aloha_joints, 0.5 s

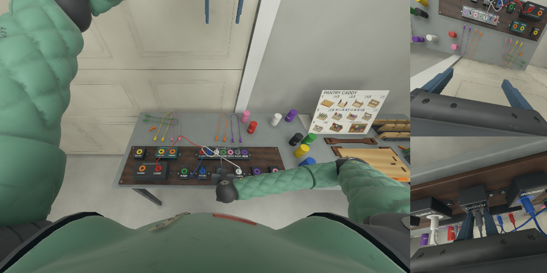R joints 40 42 -104 134 -14 -93 100, 433 -89 64, 70 0 -71, 0 100 0, 23. L joints 102 16 -82 79 -81 103 -115, 842 -69 633, 0 0 -100, 0 100 0, 110. Torso joints 867. Base. Head 0 54. Camera 138 -2 816, 58 0 -82, 0 -100 0
[1.777, 0.278, -1.433, 1.376, -1.415, 1.796, -2.012, 1.00, 0.699, 0.736, -1.808, 2.334, -0.243, -1.629, 1.740, 0.20, 0.867, 0.000, 0.000, 0.000, 0.002, 0.944]

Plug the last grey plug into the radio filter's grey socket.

[1.778, 0.279, -1.432, 1.380, -1.415, 1.795, -2.010, 1.00, 0.732, 0.742, -1.796, 2.377, -0.196, -1.656, 1.726, 0.20, 0.868, 0.000, 0.000, 0.000, 0.001, 0.942]
